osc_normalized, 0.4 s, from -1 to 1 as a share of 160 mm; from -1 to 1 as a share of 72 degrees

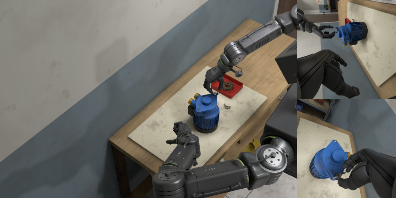R 473 -197 195, -7 -12 -99, 72 68 -13, 23, tips 12 22 105, 20 57 106, 5 57 105, -9 34 56, -18 33 50. L 479 112 204, 77 3 -63, -3 100 0, 40, tips 13 -3 105, 12 -75 106, 5 -36 62, -9 -34 55, -18 -33 50. Base. Camera -163 1045 1623, 43 -53 -73, -82 -58 -6

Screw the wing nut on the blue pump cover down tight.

[-0.004, 0.003, 0.001, -0.042, 0.046, 0.276, 0.73, 0.000, 0.001, 0.000, 0.000, -0.021, 0.001, 0.000, -0.021, 0.001, 0.000, -0.006, 0.000, 0.005, 0.000, 0.000, 0.000, 0.000, 0.000, 0.000, 0.000, 0.000, 0.02, 0.000, 0.000, 0.000, 0.000, 0.000, 0.000, 0.000, 0.000, 0.000, 0.000, 0.000, 0.000, 0.000, 0.000, 0.000, 0.000, 0.000, 0.000]
